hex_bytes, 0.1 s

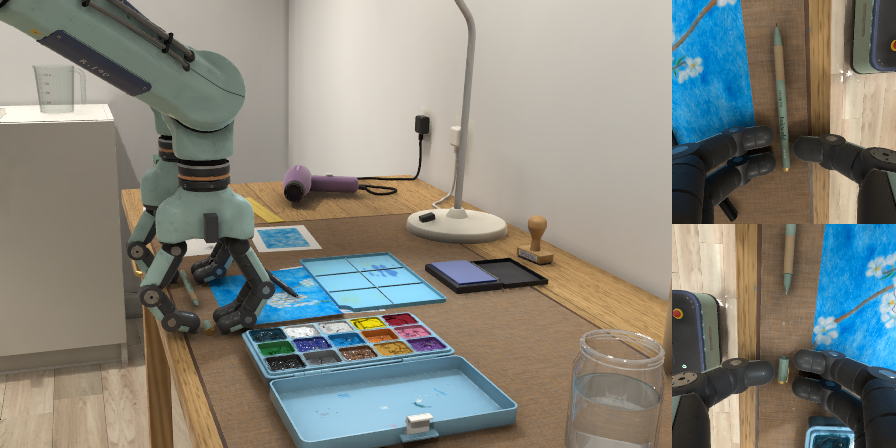R -149 376 890, 0 100 0, 95 0 31, 18, tips 0 -21 159, 15 19 161, -15 19 160. L -209 378 1070, 0 100 0, -95 0 -31, 17, tips 0 21 159, 15 -19 160, -15 -19 161. Camera 381, 0 26 96, 100 -2 0

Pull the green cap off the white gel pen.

7FD7FB7BE800800800E2A80080080080080C8008008008008028057B8800800800E20800800800800800800800800800
